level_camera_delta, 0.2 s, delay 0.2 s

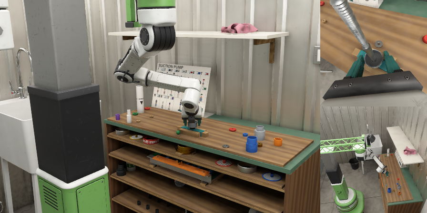R 146 535 1666, 9 71 70, 99 0 -13, 57. Base. Camera 607, -1 26 97, 100 3 0

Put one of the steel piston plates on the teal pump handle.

R498489490500500500505 B500500500
